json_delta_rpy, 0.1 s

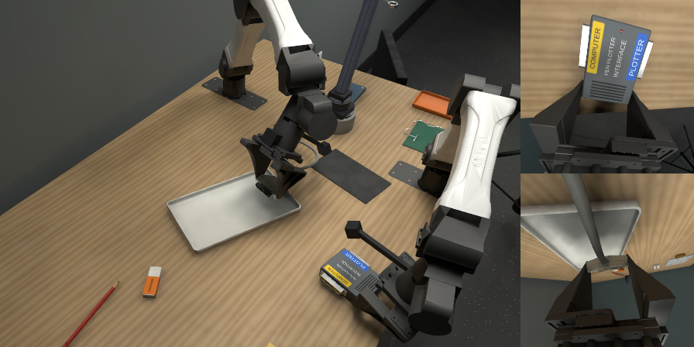R 361 47 64, 58 -12 -81, 20 98 -1, 61. L 428 319 20, -4 -27 -96, -99 16 0, 75. Camera 946 428 724, -61 -43 -67, -60 80 4

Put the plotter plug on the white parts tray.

{"right": {"grip": 0.68}, "left": {"position": {"x": -0.4, "y": -0.1, "z": -0.3}, "rotation": {"roll": -0.1, "pitch": 0.1, "yaw": 0.0}}}
